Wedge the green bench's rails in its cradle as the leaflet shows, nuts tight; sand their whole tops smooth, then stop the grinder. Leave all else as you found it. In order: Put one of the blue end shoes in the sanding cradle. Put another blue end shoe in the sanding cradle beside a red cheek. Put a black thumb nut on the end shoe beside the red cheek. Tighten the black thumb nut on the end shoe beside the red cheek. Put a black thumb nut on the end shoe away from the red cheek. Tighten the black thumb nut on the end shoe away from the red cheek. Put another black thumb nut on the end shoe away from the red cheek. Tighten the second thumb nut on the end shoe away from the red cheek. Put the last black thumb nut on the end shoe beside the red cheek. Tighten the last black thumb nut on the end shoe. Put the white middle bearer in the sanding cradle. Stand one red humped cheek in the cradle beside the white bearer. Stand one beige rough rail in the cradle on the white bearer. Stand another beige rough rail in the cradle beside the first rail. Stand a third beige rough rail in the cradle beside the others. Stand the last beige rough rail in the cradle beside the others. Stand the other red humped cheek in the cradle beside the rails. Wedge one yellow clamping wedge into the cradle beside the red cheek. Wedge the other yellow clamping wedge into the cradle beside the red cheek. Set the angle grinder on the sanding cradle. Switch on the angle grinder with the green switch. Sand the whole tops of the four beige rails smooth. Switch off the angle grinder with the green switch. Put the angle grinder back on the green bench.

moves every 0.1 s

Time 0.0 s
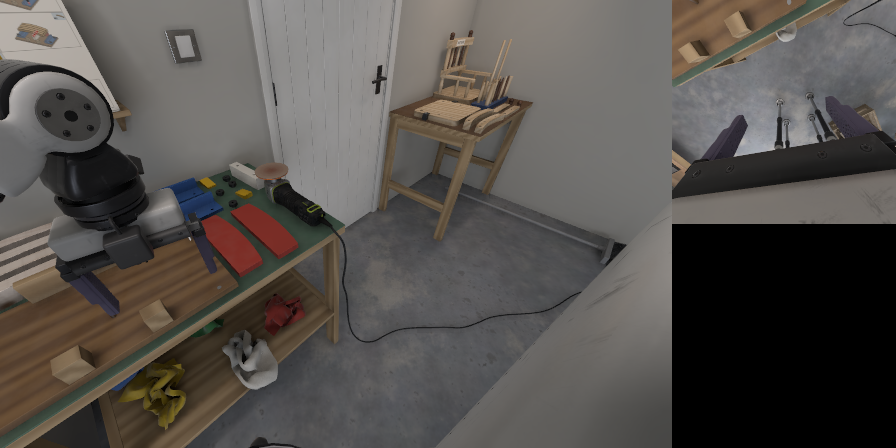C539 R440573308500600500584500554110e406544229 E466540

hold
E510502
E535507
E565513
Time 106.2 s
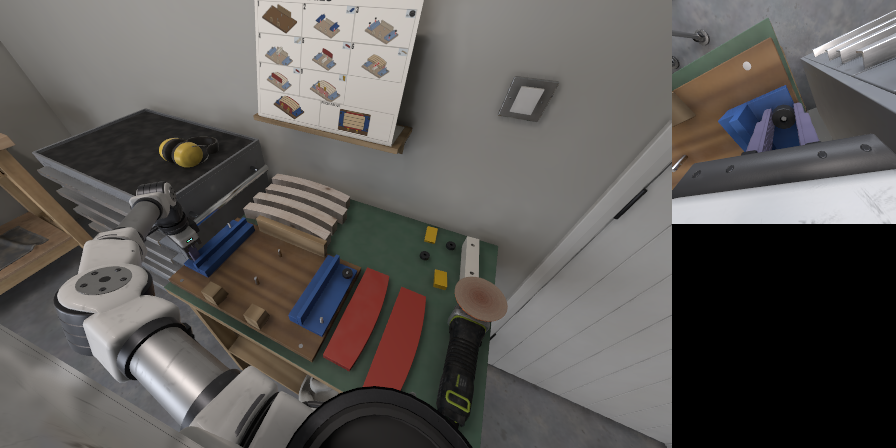C545 R393656375501600501428500570029e426577293 E522545

R500501499500555500500
R500501500500555500500
R500501500500555500500
R499501500501555500500
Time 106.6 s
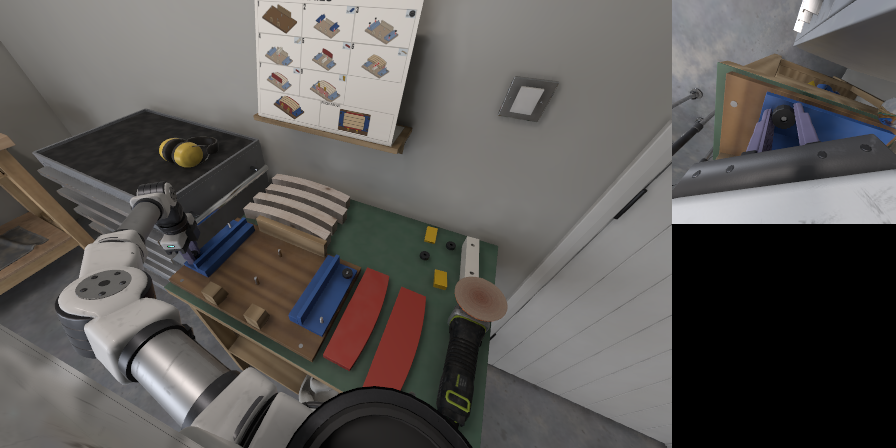C544 R393656375501600501502499600029e426579293 E522545

R499501500501555500500
R499501500500555500500
R500501500500555500500
R500501500501543500510
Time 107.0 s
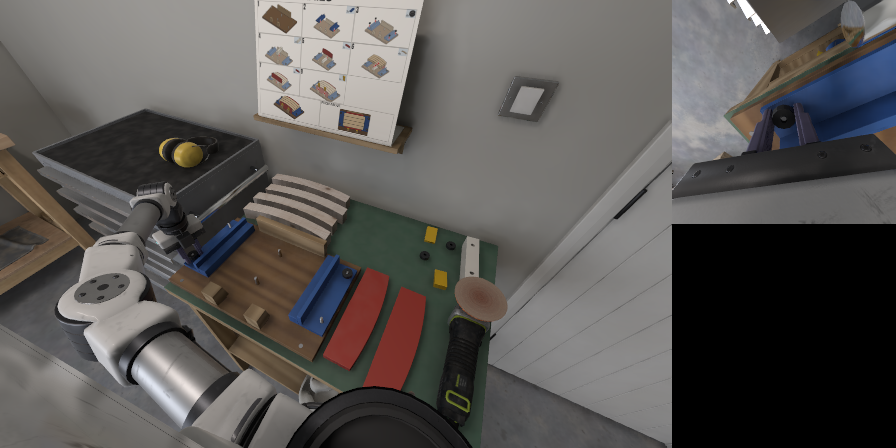C544 R393656375501600500567499574029e426580293 E522545

R500500500501521500500
hold
R500500500500500500500
R500500501
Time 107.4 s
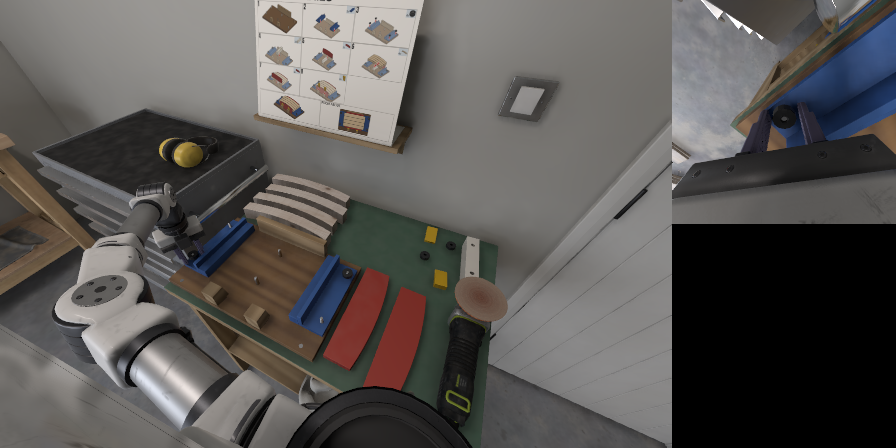C545 R393656375500600501580499560039e425580292 E522545

hold
R500500500500488500500
R500500500500466500500
R500500500500450500500
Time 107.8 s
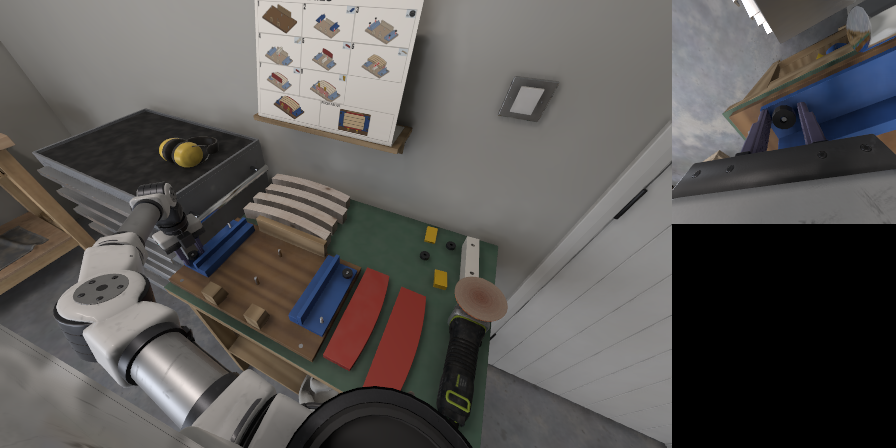C545 R393656375500600501556499583039e425580292 E522545

R500500500500446500500
R500500500500445500500
R500500500500445500500
R500500500500445500500e501494501
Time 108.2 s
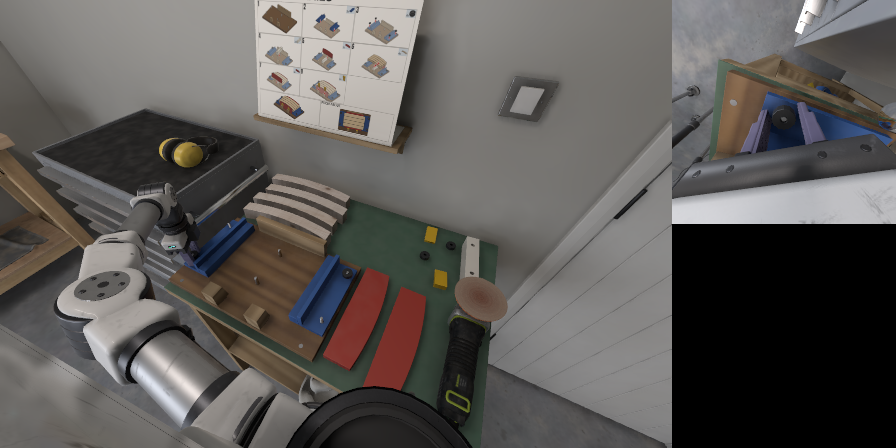C545 R393656375500600501488499599039e426579293 E522545

R500500500500445500500
R500500500500445500500
R500500500500446500500
R500500500501446500500
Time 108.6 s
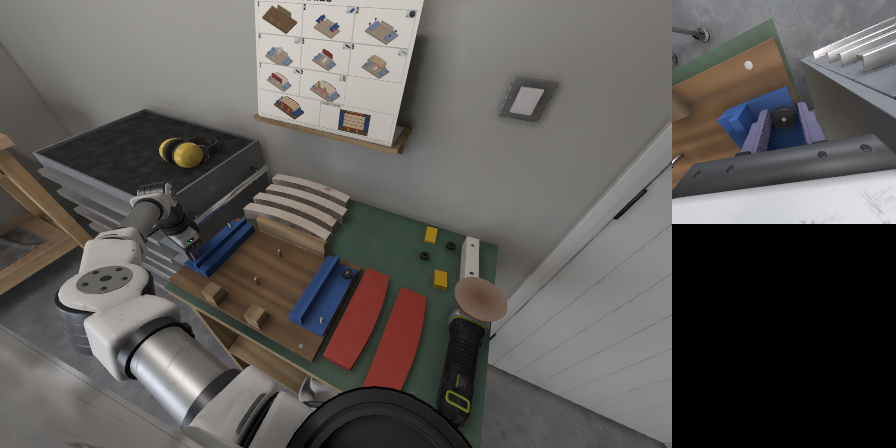C545 R393656375500600501414500550039e426577293 E522545

R500500500501445500500
R500500500500445500500
R500500500500445500500
R500500500500445500500
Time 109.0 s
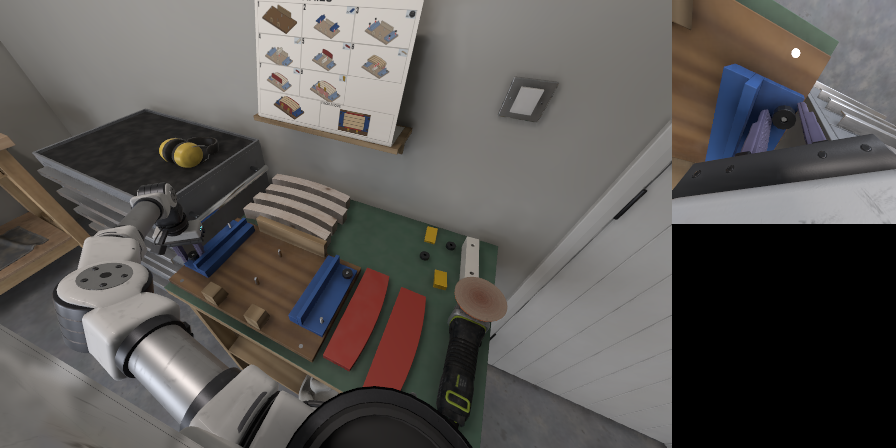C545 R393656375500600501404500471039e426576293 E522545

R500500500500445500500
R500500500500446499500
R500500500500446500500
R500500500500445500500
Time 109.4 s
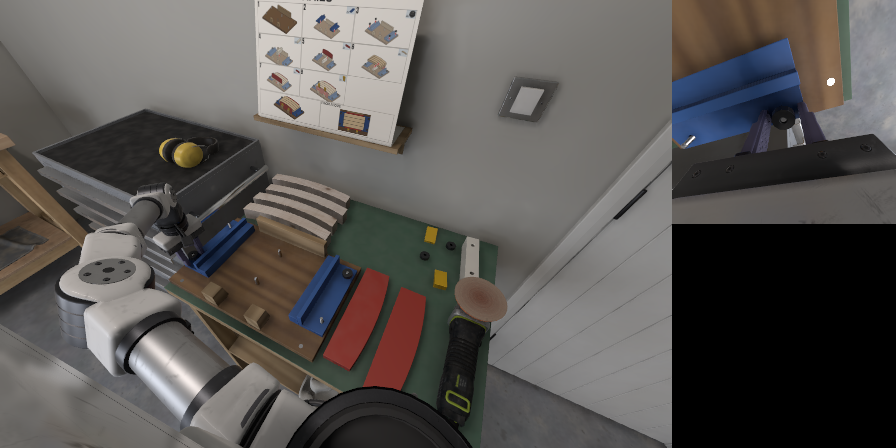C545 R393657375500600501447501415039e427575294 E522545

R500499500500445500500
R499500499500445500500
R500500500500445500500e503491503
R501500500500445500500
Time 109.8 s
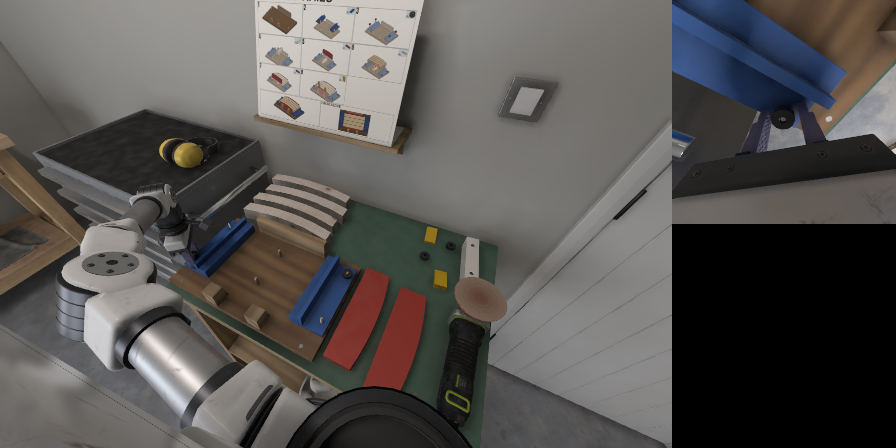C545 R393657375500600501526501404039e427572295 E522545

R500499501500445500500
R500500500500458500500
R500500500500480500500
hold
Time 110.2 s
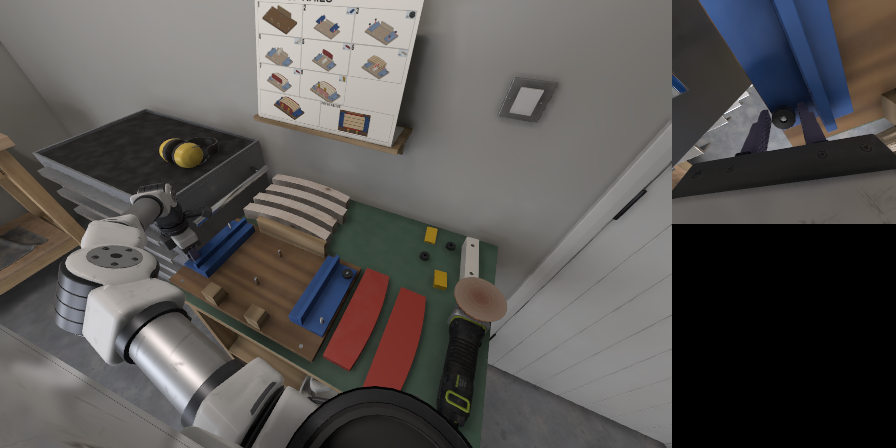C545 R393657375500600501575501434039e428570296 E522545

hold
R500500500500500500480
hold
hold
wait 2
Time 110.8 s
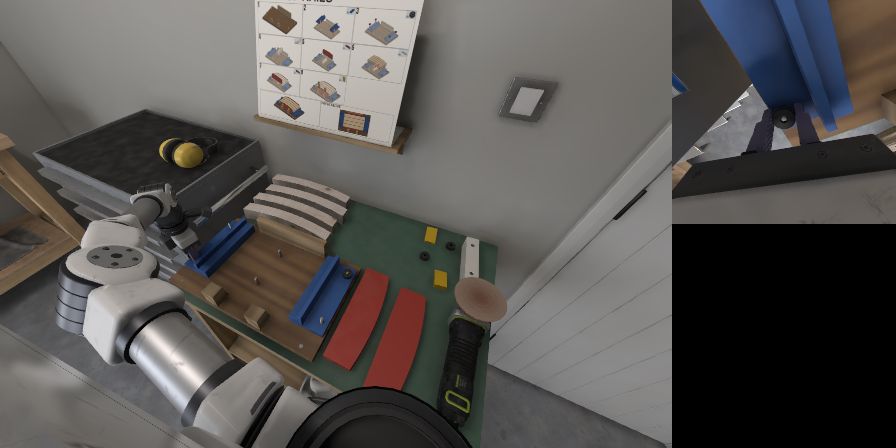C545 R393657375500600501576501435029e428570296 E522545

hold
R500500500500504500500
R500500500500523500500
R500500500500543500500
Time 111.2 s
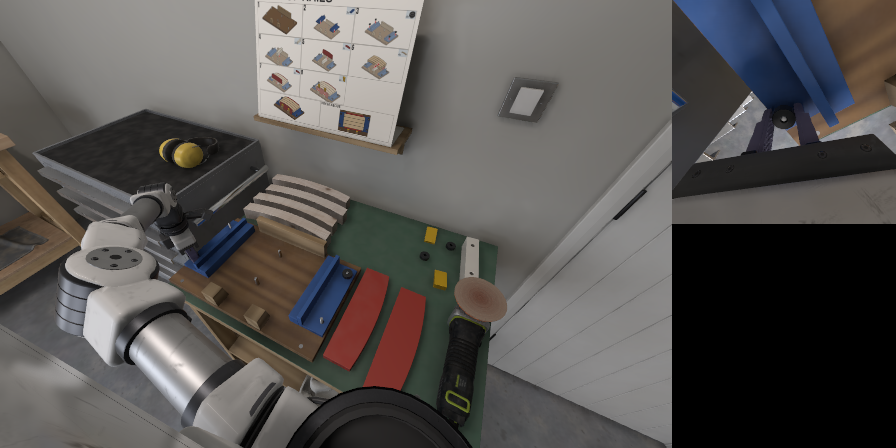C545 R393657375500600501558501419029e428571296 E522545

R500500500500552500500
R500500500500554500500
R500500500500555500500
R500500500500555500500
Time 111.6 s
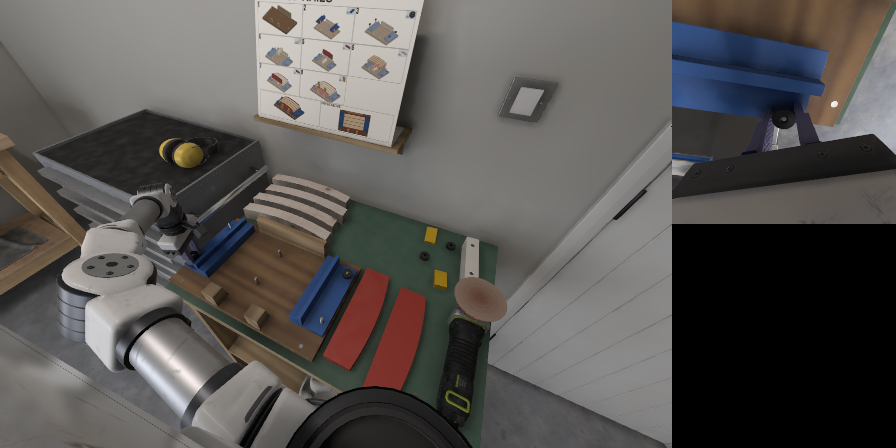C545 R393657375500600501481501402029e427573295 E522545

R500500500500555500500
R500500500500555500500
R500500500500555500500
R500500500500555500500
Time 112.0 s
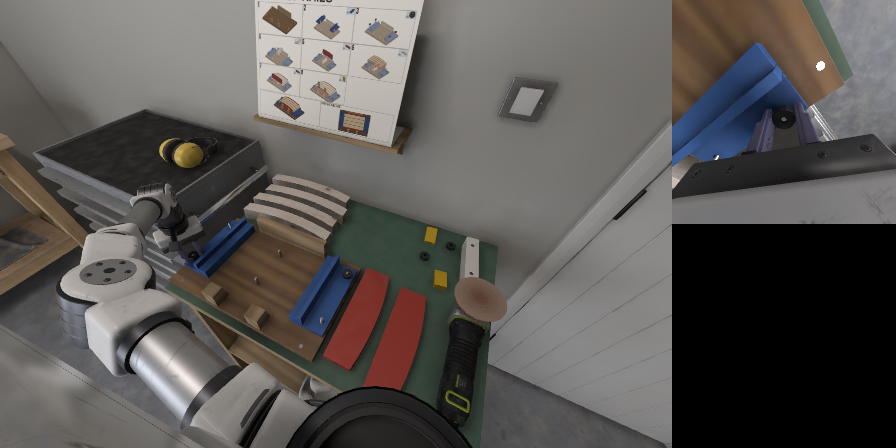C545 R393657375501600501415501447029e427575294 E522545

R500500500500555500500
R500500500500555500500
R500500500500554500500
R500500500500554500500
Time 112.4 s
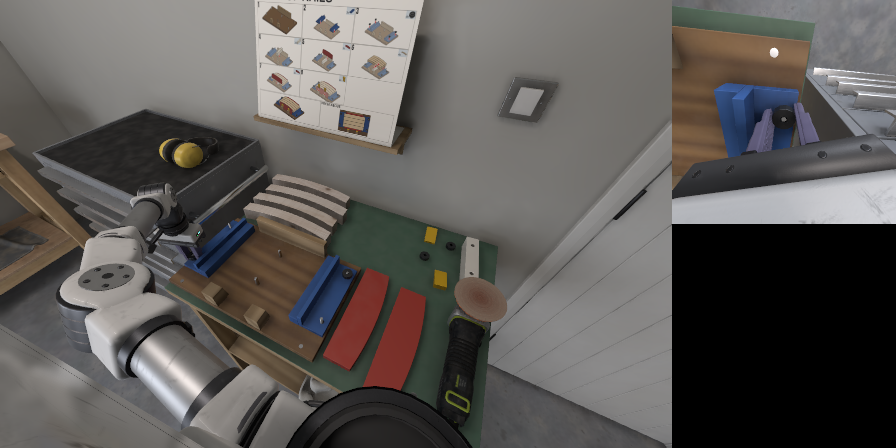C545 R393657375501600501403500525029e426577294 E522545

R500500500500555500500
R500500500501555500500
R500500500501555500500
R500500500500555500500
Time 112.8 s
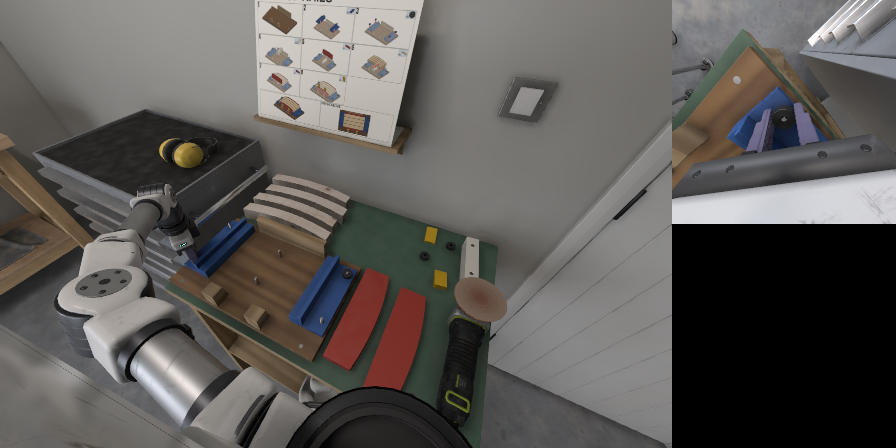C545 R393657375501600501452500588029e426578293 E522545

R500500500500555501500
R500500500500555501500
R500500500500555500500
R500500500500555500500
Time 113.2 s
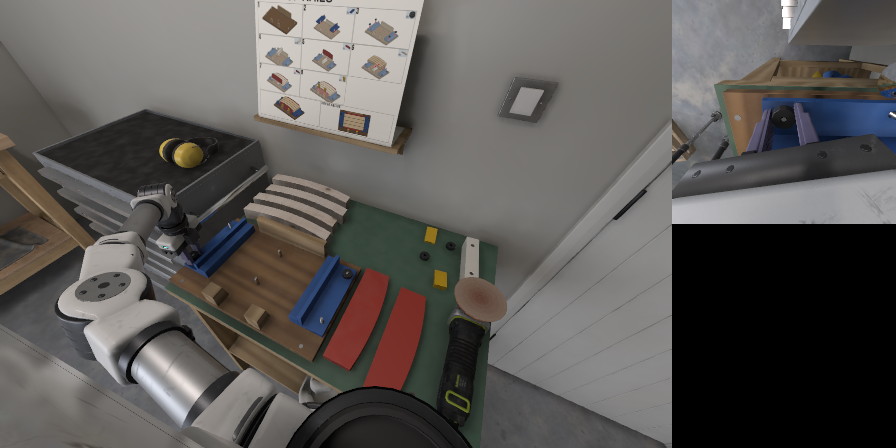C545 R393657375500600501522499598029e426579293 E522545

R500500500500555500500
R500500500500551500510
R500500500500532500509
hold
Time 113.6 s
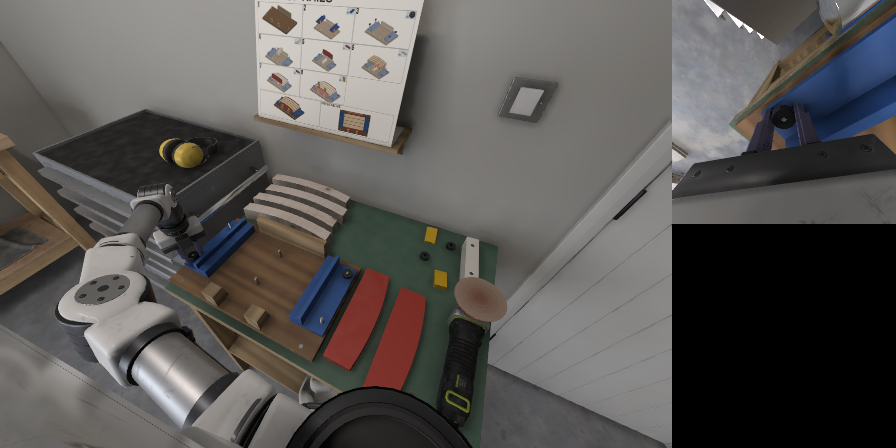C545 R393657375500600501579499561029e425580292 E522545

hold
R500500500500500500500
hold
R500500500500496500500
